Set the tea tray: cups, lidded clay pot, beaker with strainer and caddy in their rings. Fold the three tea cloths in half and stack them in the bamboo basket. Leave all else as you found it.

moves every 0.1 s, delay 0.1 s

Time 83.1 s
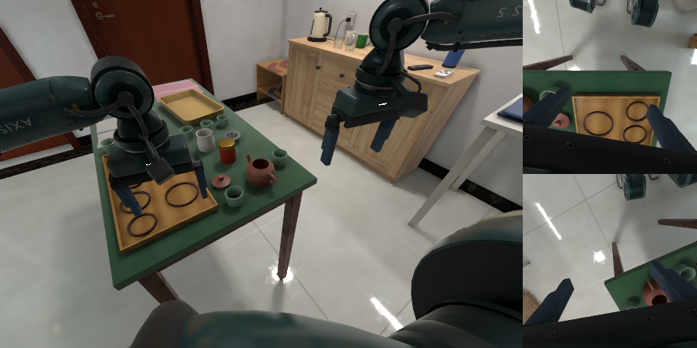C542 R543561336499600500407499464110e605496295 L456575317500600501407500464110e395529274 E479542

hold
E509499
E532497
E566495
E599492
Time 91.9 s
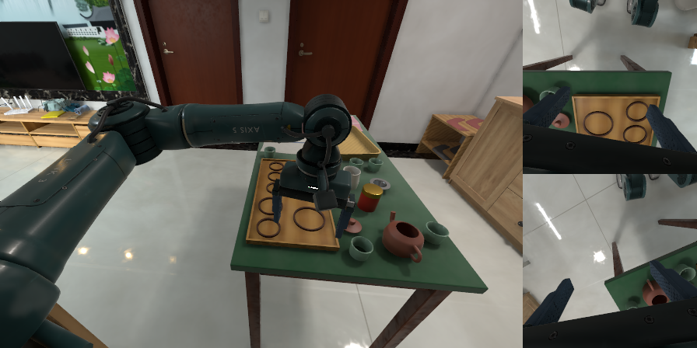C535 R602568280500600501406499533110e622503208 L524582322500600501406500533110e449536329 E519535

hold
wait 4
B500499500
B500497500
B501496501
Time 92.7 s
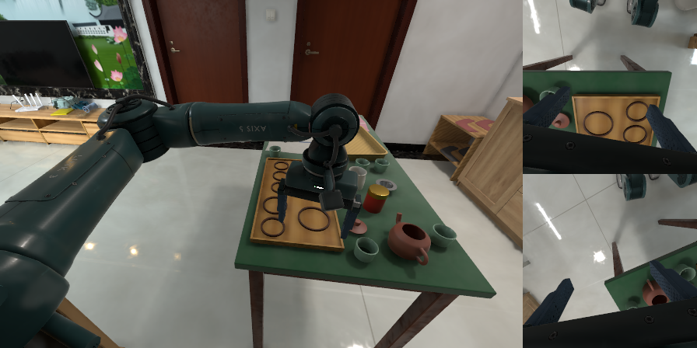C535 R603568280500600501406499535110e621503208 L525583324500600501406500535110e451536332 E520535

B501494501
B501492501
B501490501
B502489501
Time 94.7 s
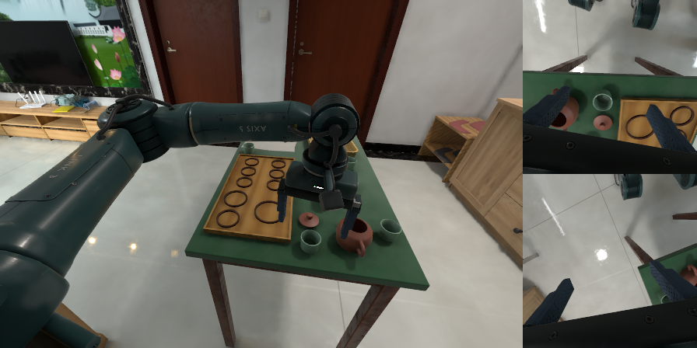C535 R602570274500600501406499535110e622505202 L524584318500600501406500535110e451538325 E520535

B505465504
B505465504
B506464504
B506463505
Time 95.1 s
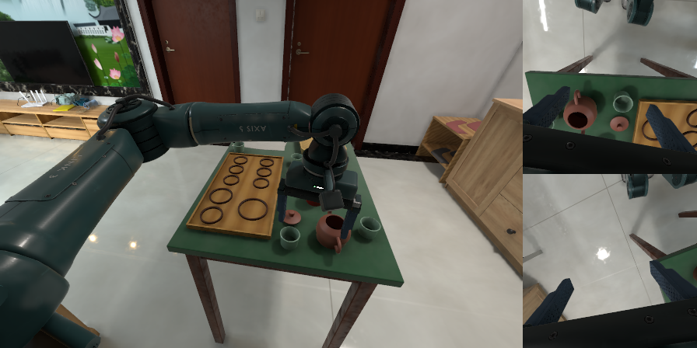C535 R605566278499600501406499534110e624501206 L527581321500600501406500534110e452534328 E520535

B506462505
B506461505
B506461504
B506461504
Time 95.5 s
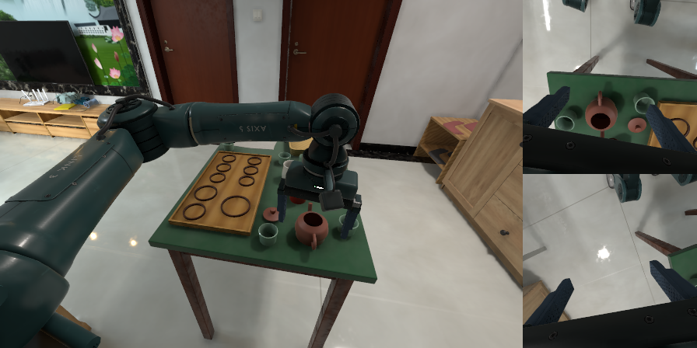C535 R605567279500600501406499534110e624502207 L527581322500600501406500534110e453535330 E520535

B506460505
B506459505
B506458505
B506458505
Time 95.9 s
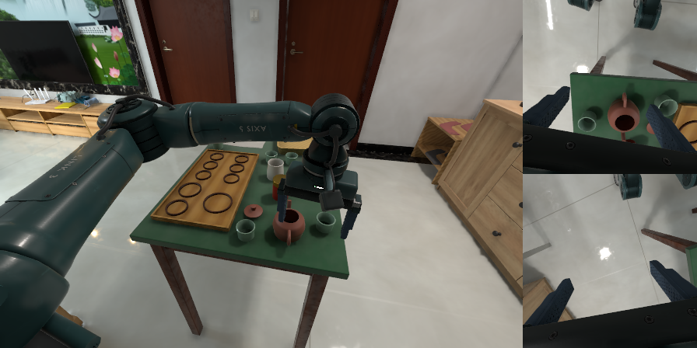C535 R606567279499600501406499533110e625503207 L527582321500600501406500533110e453535328 E520535

B506458505
B506458505
B507458505
B507458505
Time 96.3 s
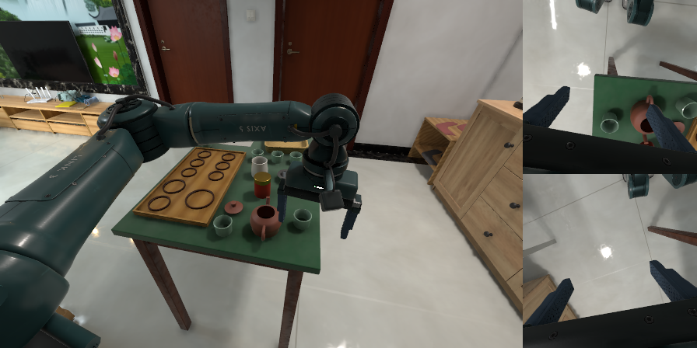C535 R607568279500600501407499536110e625503206 L530582323500600501407500536110e456536332 E520535

B507457505
B506458505
B506458505
B506458506
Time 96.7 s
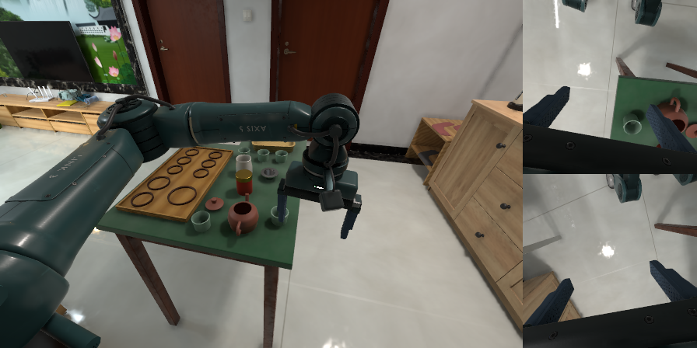C535 R607568280499600501406499534110e628503208 L528582323500600501406500534110e456536329 E520535

B506458506
B506459505
B506460504
B506460505
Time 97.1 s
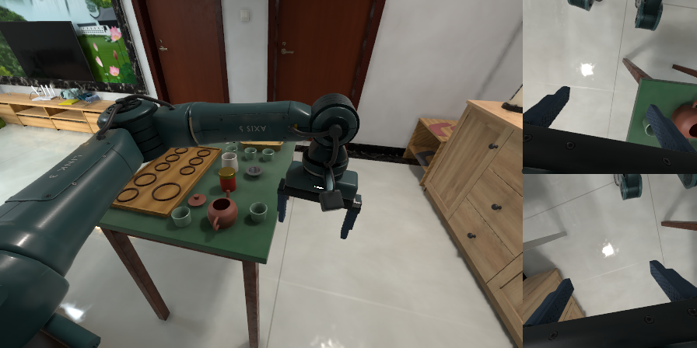C535 R603569281499600501406499534110e623504209 L525584324500600501406500534110e451537331 E520535

B506460505
B506460505
B506461504
B506462504
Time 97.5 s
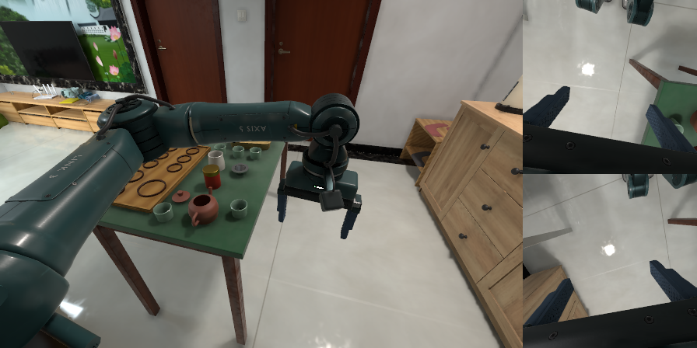C535 R604567280500600501406499533110e624502208 L526581322500600501406500533110e452534329 E520535

B506463505
B505464505
B505465504
B505465504
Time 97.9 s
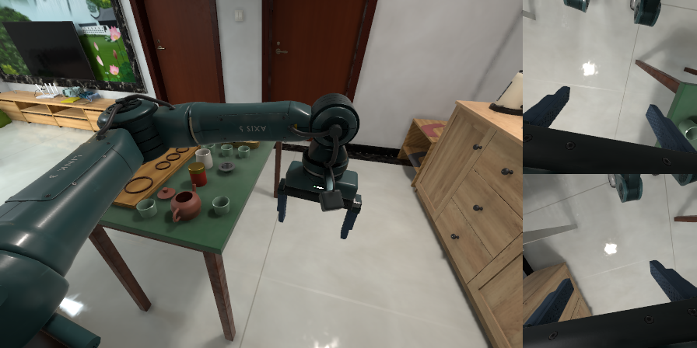C535 R607570278499600501406499534110e629505206 L529584320500600501406500533110e456537327 E520535

B505466504
B505468504
B505469504
B505470504
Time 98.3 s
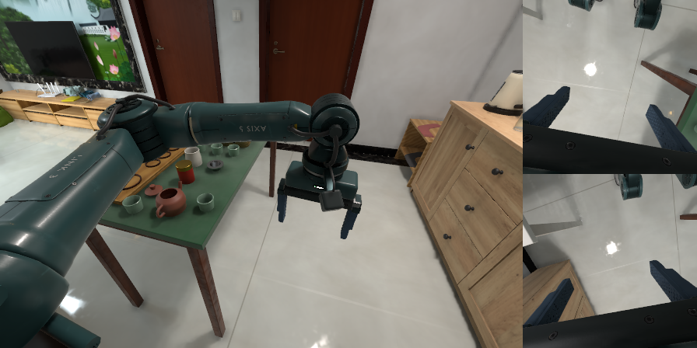C535 R605569279499600501406499534110e624504207 L527583322500600501406500534110e452537330 E520535

B504471503
B504473503
B504474503
B504475503
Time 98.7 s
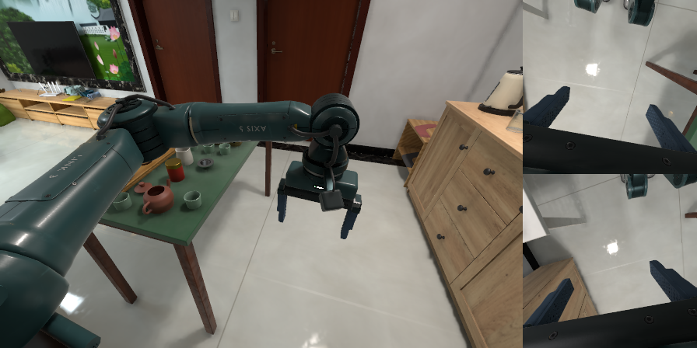C535 R610569275499600501406499534110e631505203 L532584318500600501406500534110e459537326 E520535

B503476503
B503478503
B503479503
B503481502
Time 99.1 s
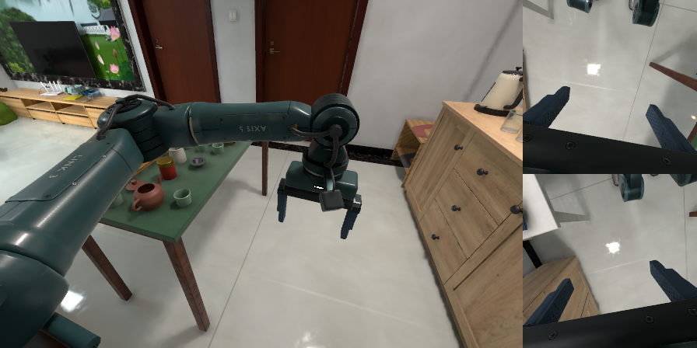C535 R604571281499600501406499534110e625506209 L526585324500600501406500534110e452539330 E520535

B503482502
B502485502
B502486502
B502487501
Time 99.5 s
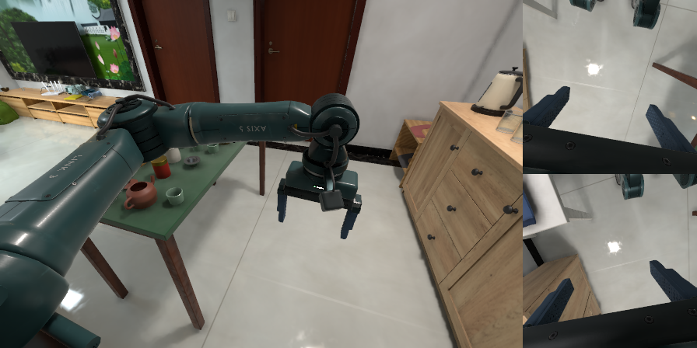C535 R608568278499600501406499534110e627503206 L530583321500600501406500534110e455536328 E520535

B502488501
B501491501
B501493501
B501494501
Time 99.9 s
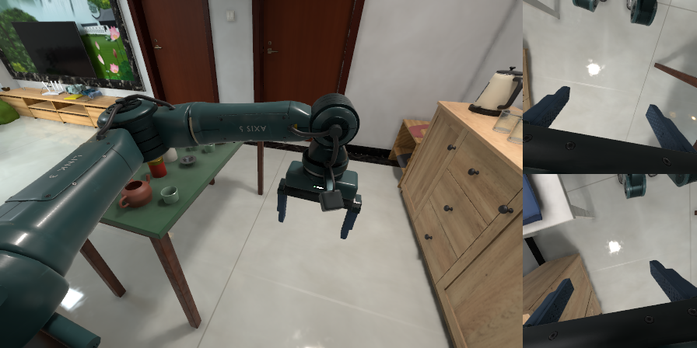C536 R607565277499600501406499534110e627500205 L529580320500600501406500534110e455533327 E520535

B501495501
hold
B500499500
hold
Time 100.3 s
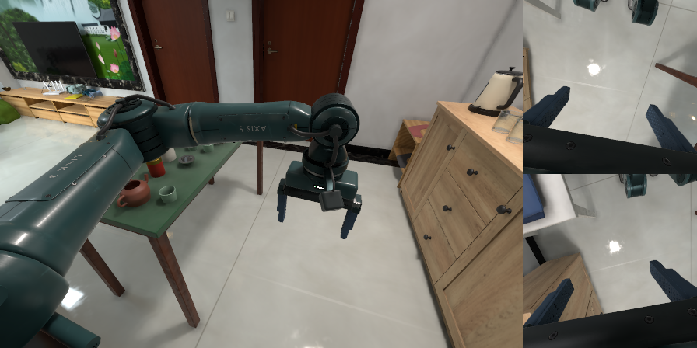C535 R604565275499600501406499534110e623500203 L526579318500600501406500534110e451532325 E520535

hold
hold
B504500500
B510499500
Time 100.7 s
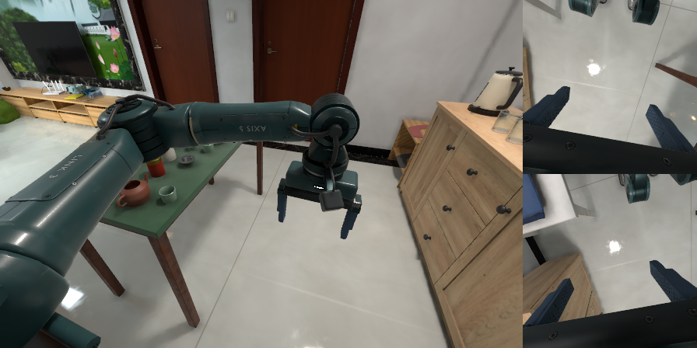C535 R604565275500600501406499534110e623500203 L526579318500600501406500534110e451532325 E520535

B518499501
B526498501
B534498501
B540497501
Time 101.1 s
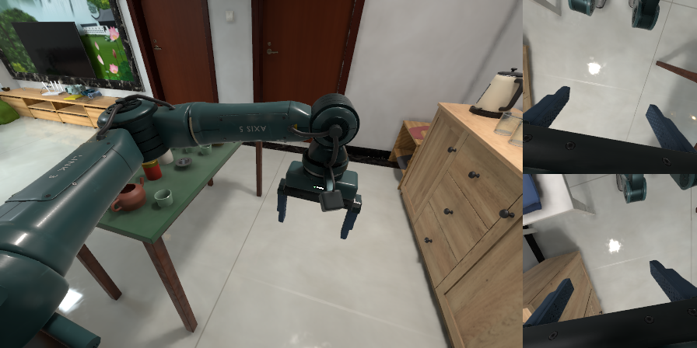C535 R601567282500600501406499535110e619502209 L523581326500600501406500535110e449535334 E520535

B547497501
B552497502
B557497502
B562496502
